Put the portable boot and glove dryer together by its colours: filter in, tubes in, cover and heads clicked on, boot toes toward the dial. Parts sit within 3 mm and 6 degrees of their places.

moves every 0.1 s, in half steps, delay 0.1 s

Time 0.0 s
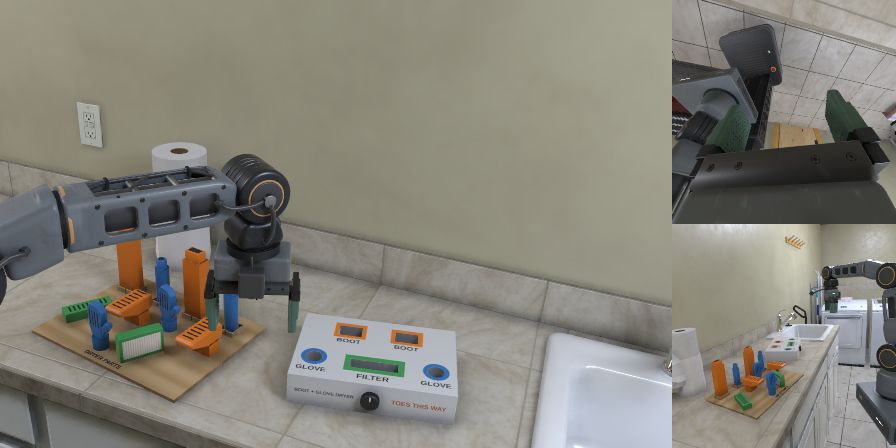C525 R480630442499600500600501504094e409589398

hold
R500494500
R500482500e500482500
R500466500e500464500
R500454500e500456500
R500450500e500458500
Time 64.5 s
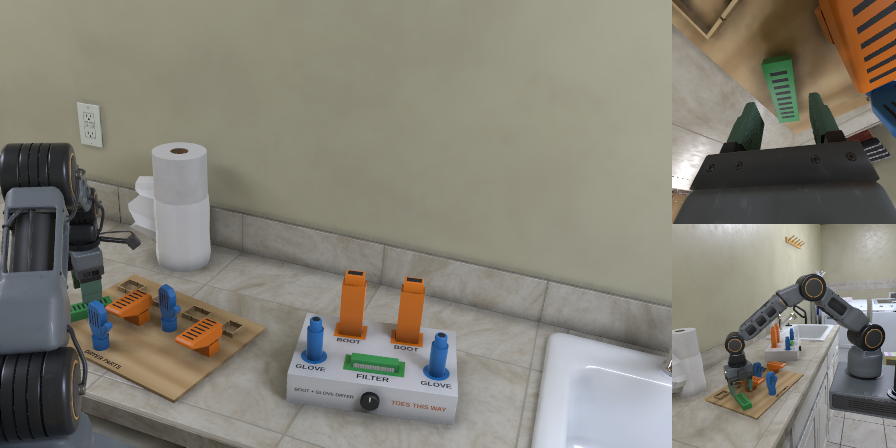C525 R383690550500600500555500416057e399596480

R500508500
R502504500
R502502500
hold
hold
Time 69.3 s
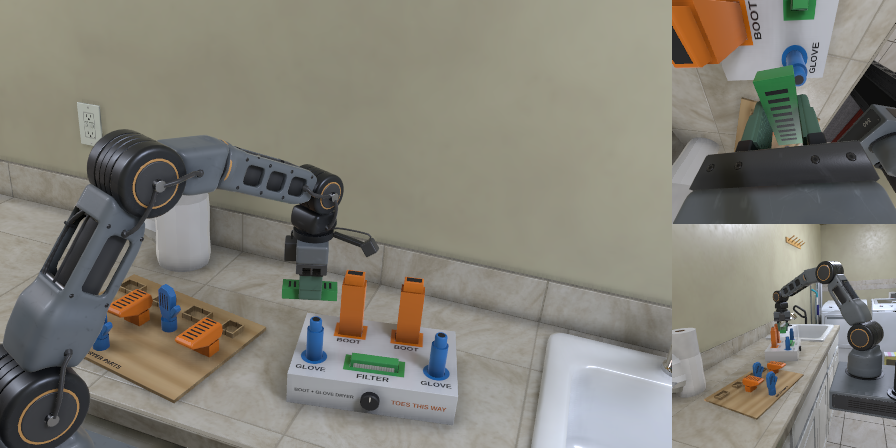C525 R505656507499600500497500400033e445582452

R608510461500516498500
R592534468500514498500
R574558477500510498500
R550576484500506500500
R530580492500504500500
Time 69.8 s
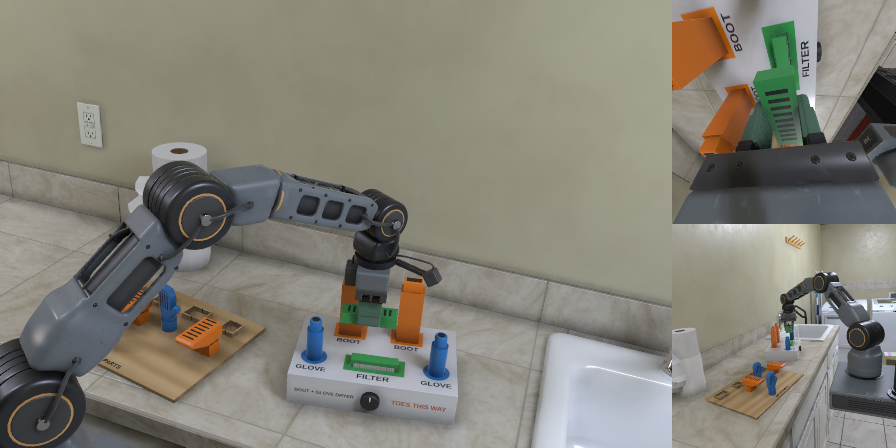C525 R528667499499600500486500401033e460594454

R515566497
R504544499
R500524500
R498512502
R498506502
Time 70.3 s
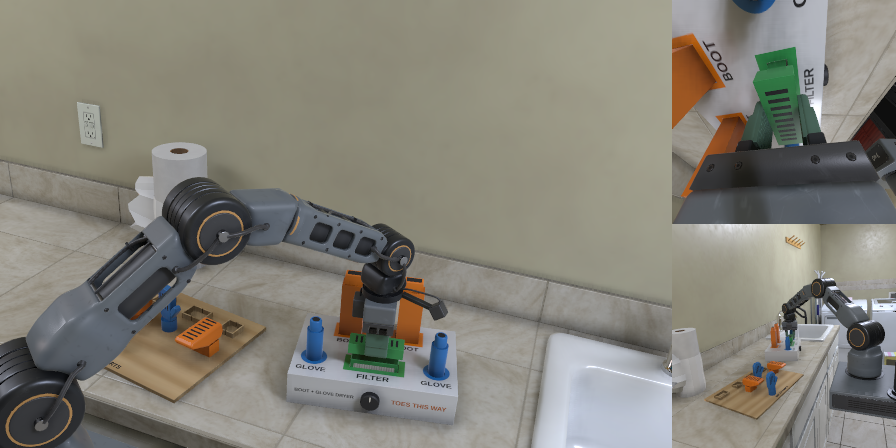C525 R530678498499600500485500401033e463598455

hold
hold
R500500500
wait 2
R500502500
R500504500
R500506500
R500506500
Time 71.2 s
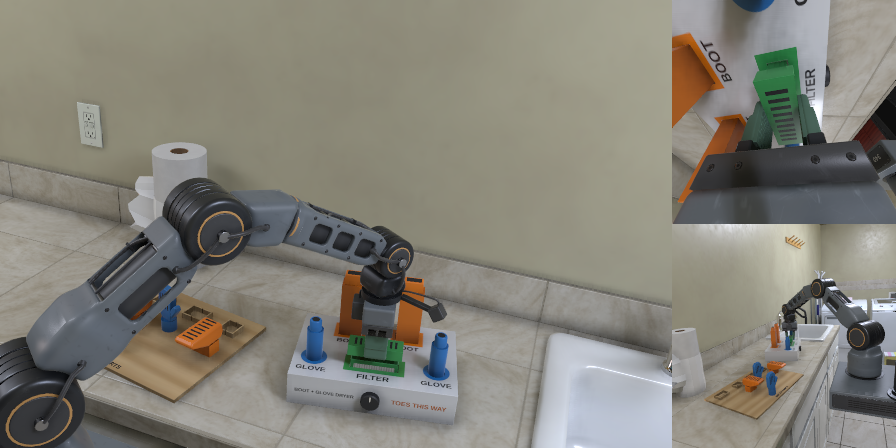C525 R530679498500600500485500401033e464598455

R500508498
R500508498
R500508500
R500508502
R500508500
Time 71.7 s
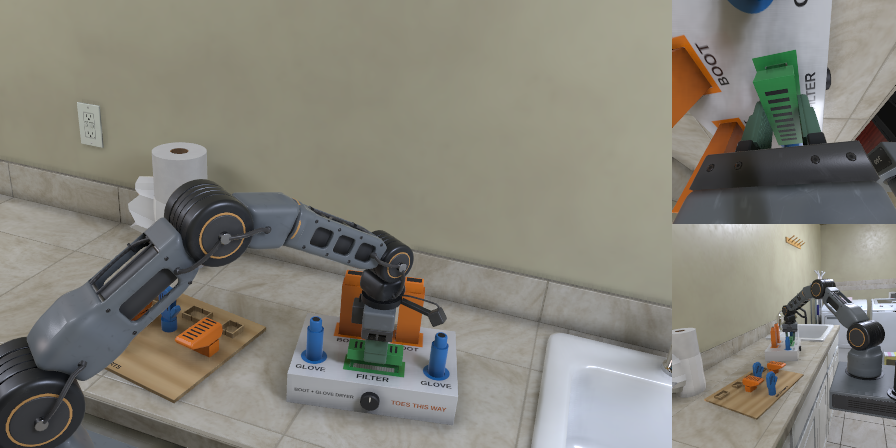C525 R530681498500600500485500401033e464599455

R500508500
R500508500
R500508500
R500508500
R500508500
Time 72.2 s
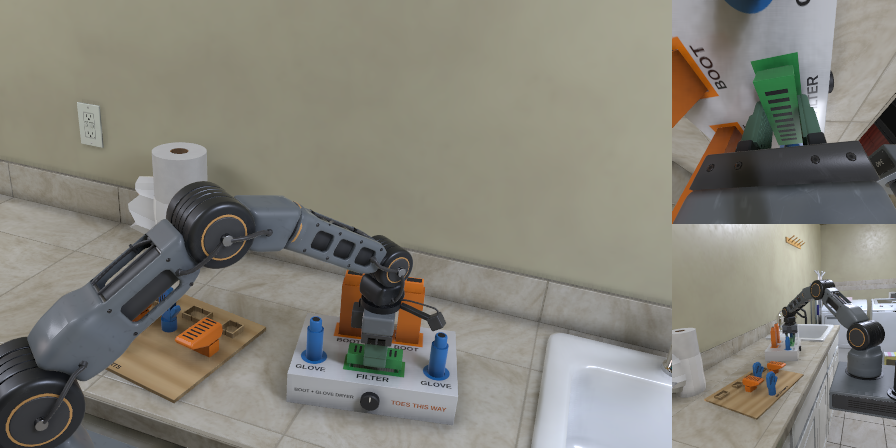C525 R530683498499600500485500401033e465600456

R500508500
R500508500
R500506500
R500504500
hold
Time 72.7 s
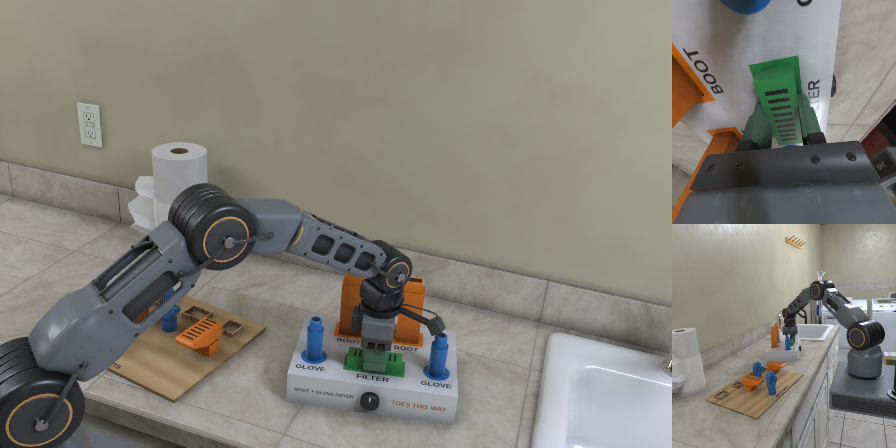C525 R530685498500600500485500401033e465600456

hold
R500510500
R500518500
R500526500
R500532500
hold
R500532500
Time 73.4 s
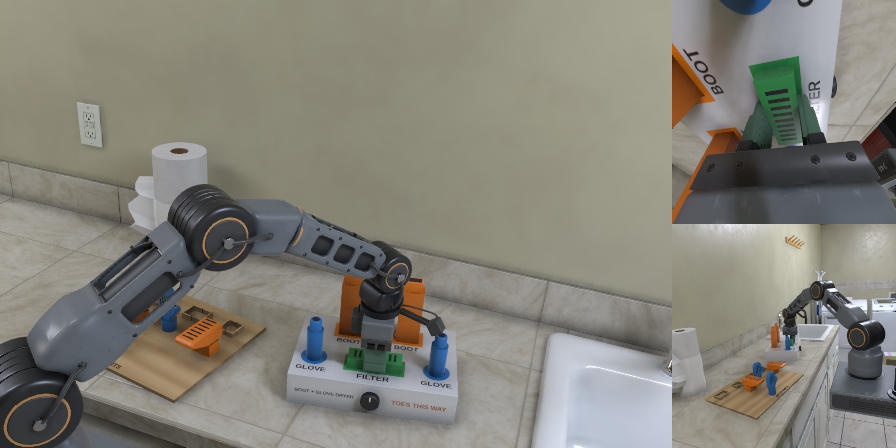C525 R530685498500600501485501401033e466601456

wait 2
R500524500
R500516500
R500506500
R500500500
R500498500
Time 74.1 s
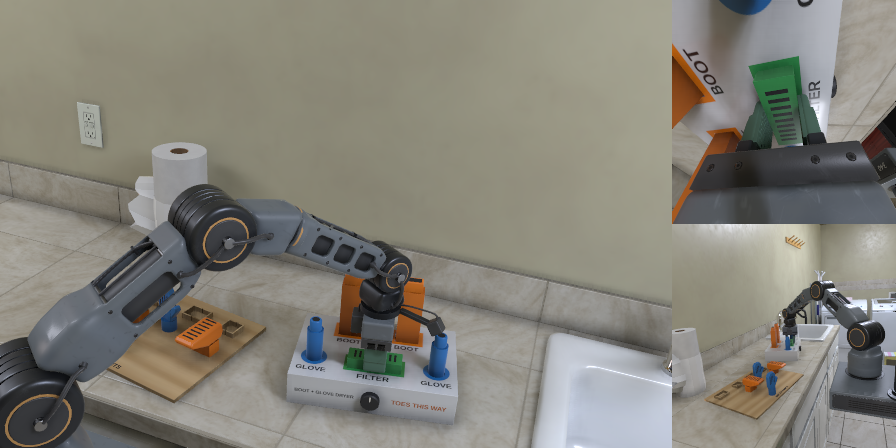C525 R530685498500600501485500401033e465600456

hold
hold
R500498500500500500517
hold
hold
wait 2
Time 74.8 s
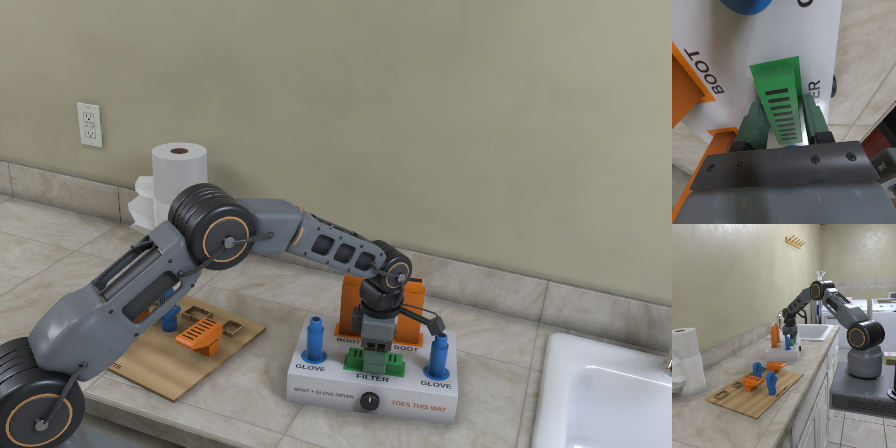C525 R530685498500600501485501401050e465600456

hold
R498488500
R498468500
R493442503500496500500
R487418505498488498500
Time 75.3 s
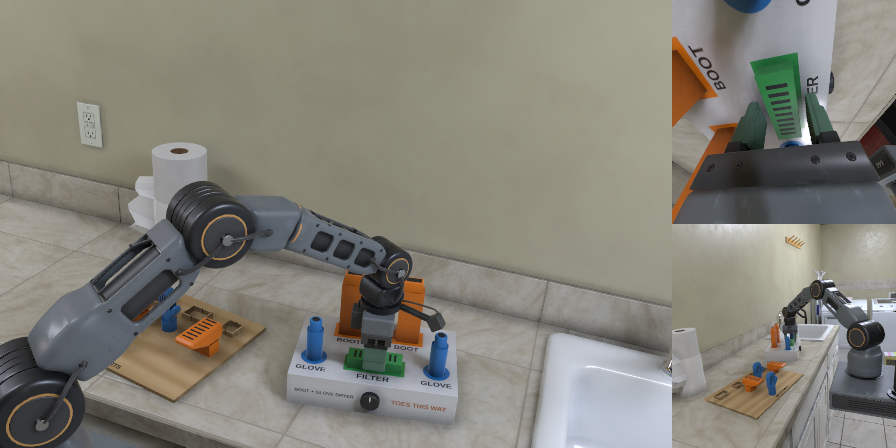C525 R529680498500600501486501401050e463597455

R467408513499474496500
R440416522499456494500
R420442530500440492497
R411472534502432492500
R408494538504428493500
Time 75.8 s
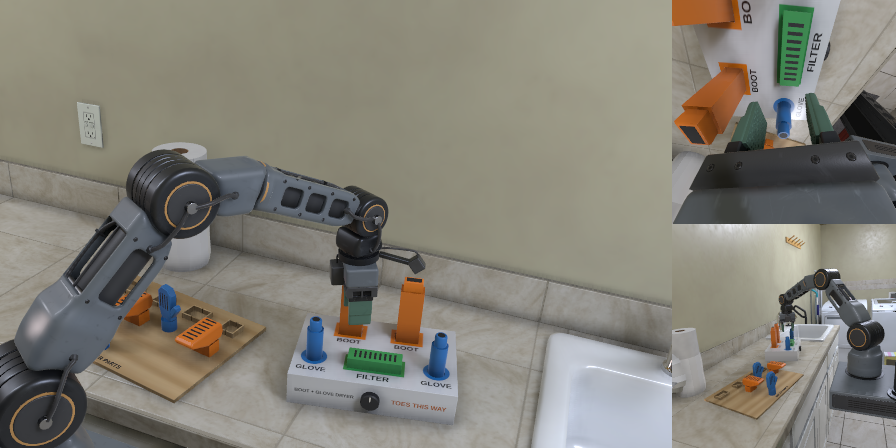C525 R512660505506600502531500405050e448584452

R406504539504428493500
R404508539506428493500
R404508539507428495500
R406508537507428495496
R404508539507428495500
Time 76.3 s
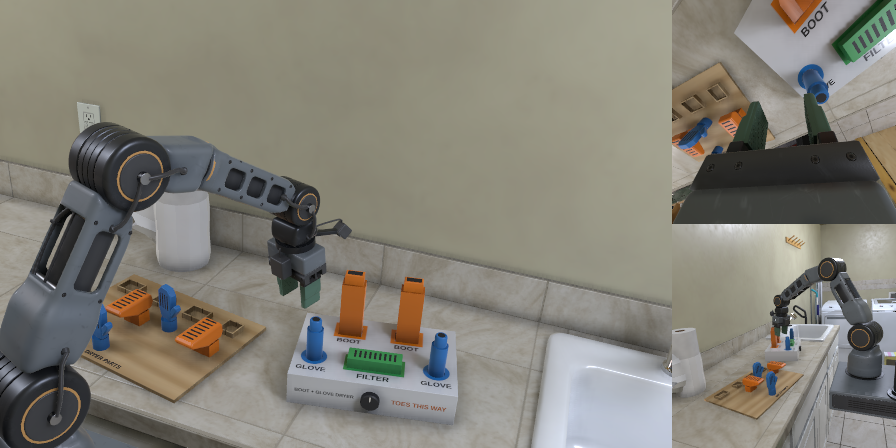C525 R486662516508599513584500446043e434577449

R402508539509426498500
R402508539511426498500
R402508539510428500500
R402508539510428502500
R402508537510428502496
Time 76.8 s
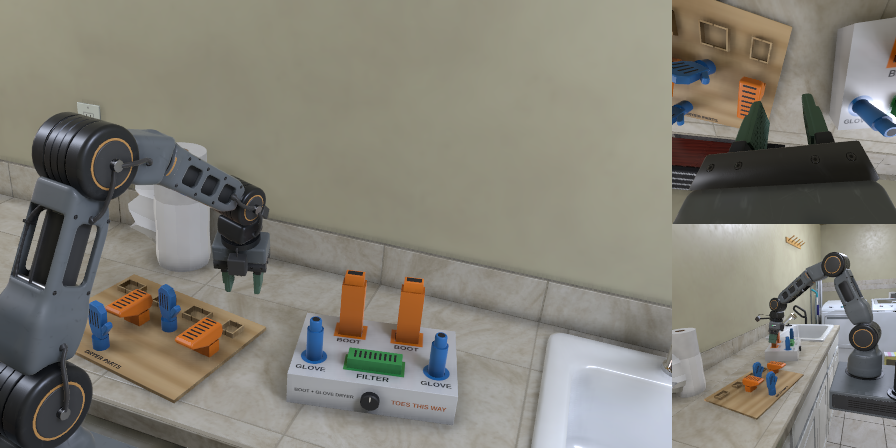C525 R462664525499597523600500505043e426574449

R400508536509428504500
R400512536509428506500
R404520537507432506500
R422522533505446505500
R450522522503468505500
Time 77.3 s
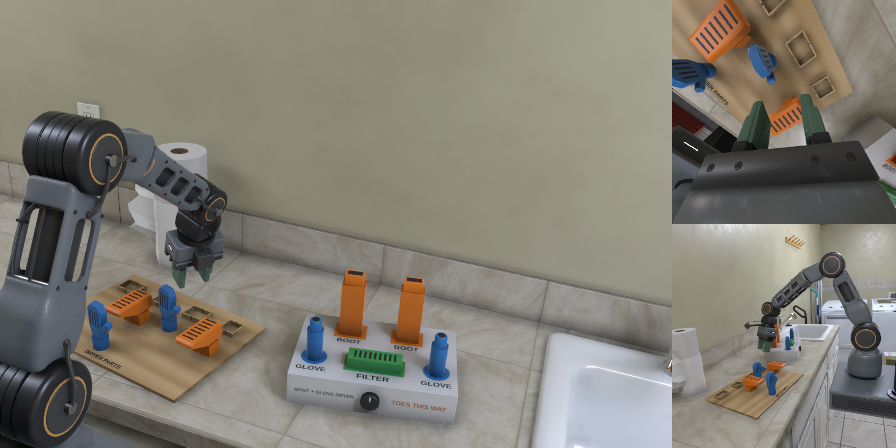C525 R436668535480595524576500565039e423576455

R477518512502486502500
R493512505502494502500
R498506502
R500504502
hold
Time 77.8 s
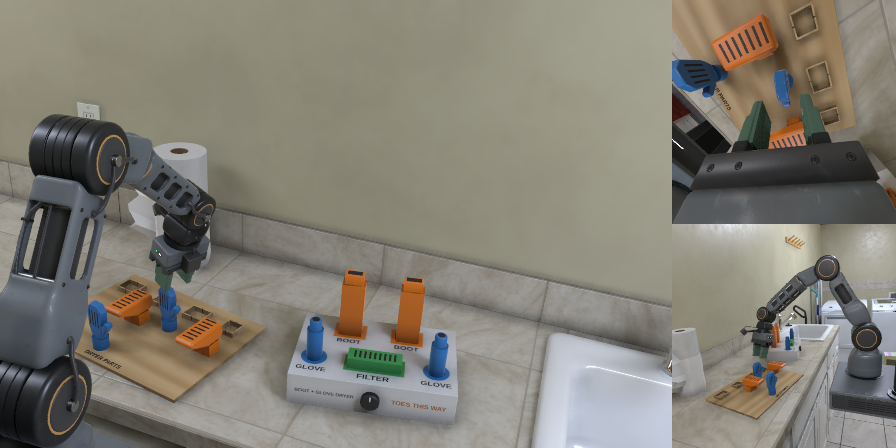C525 R431671537475594523568500573039e423578458

R500502500
hold
hold
hold
R495512503500502500500
R491526506
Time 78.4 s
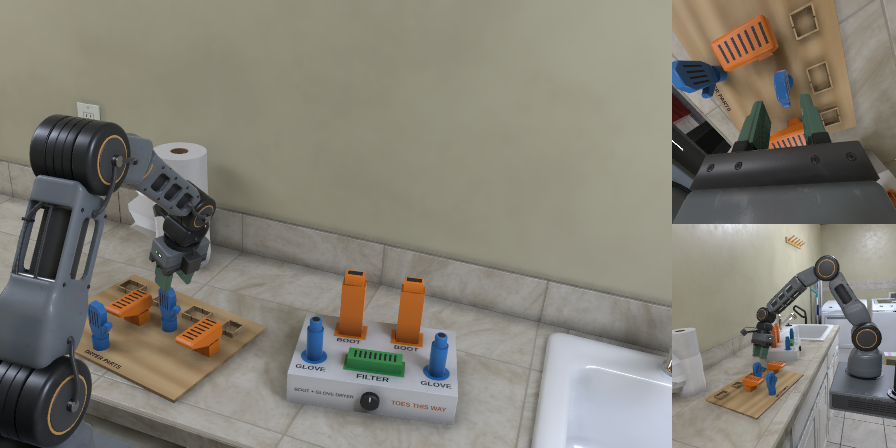C525 R430673538475594523569501572039e423578459

R488538510
R487544512
R487548512
R487548512
R490540510502500500500
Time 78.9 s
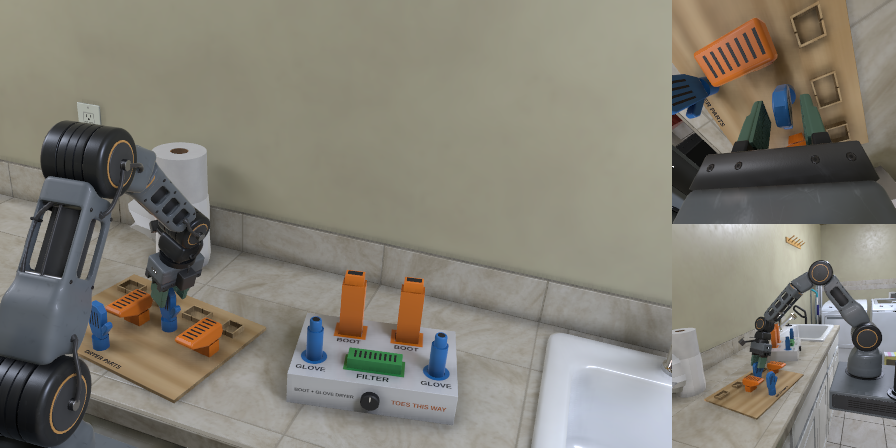C525 R427685540475594523569501572039e423583466

R492530507
R495516503
hold
hold
R500500500500500500468
R500500500
